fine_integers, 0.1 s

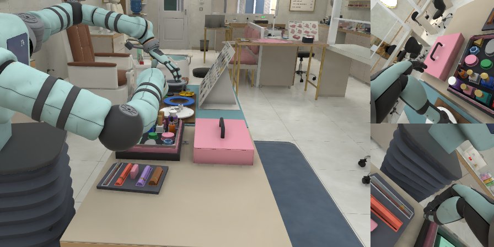R 335 17 73, 0 0 -100, -94 33 0, 0, tips 12 35 104, 18 42 105, 3 40 105. L 499 302 191, 0 0 -100, -77 64 0, 81, tips 13 27 93, 18 -106 93, 3 -107 94. Base. Camera 331 -881 466, 20 91 -35, 98 -21 2
33543,1672,7338,-18118,25627,-55,0,1223,3470,10396,1814,4225,10531,332,4050,10504,49892,30182,19136,13254,-28449,-47,8060,1326,2671,9292,1771,-10567,9310,331,-10697,9413,0,0,0

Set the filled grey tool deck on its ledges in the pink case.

33833,1102,7800,-18148,25669,63,0,1314,3844,10299,1751,3891,10438,332,4050,10404,49893,30164,19131,13255,-28450,-58,8060,1324,2660,9296,1787,-10593,9278,365,-10722,9391,6,-5,0
